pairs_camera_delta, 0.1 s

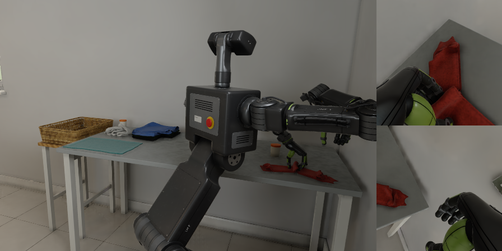R 579 64 1106, -3 97 26, 96 -5 29, 47, tips 15 16 124, 21 78 126, 4 78 125, -12 78 122, -27 80 109. L 564 218 1418, -1 98 21, -91 -10 40, 30, tips 15 -13 124, 21 -60 126, 4 -58 125, -12 -56 121, -28 -90 109. Base. Camera 1314, 2 -98 -21

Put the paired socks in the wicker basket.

R: position x=+0 y=+0 z=+0 grip=+1 thumb thumb_x=+0 thumb_y=+0 thumb_z=+0 index index_x=+0 index_y=+0 index_z=+0 middle middle_x=+0 middle_y=+0 middle_z=-1 ring ring_x=+0 ring_y=+0 ring_z=+0 little little_x=+0 little_y=+0 little_z=+0 | L: position x=-2 y=+5 z=+3 rotation rx=+0.2 ry=-0.3 rz=+0.6 grip=-5 thumb thumb_x=+1 thumb_y=+0 thumb_z=+0 index index_x=+0 index_y=+6 index_z=+0 middle middle_x=+0 middle_y=+5 middle_z=+0 ring ring_x=+0 ring_y=+5 ring_z=+0 little little_x=+0 little_y=+0 little_z=+0 | base forward=+0 left=+0 turn_left=+0.0
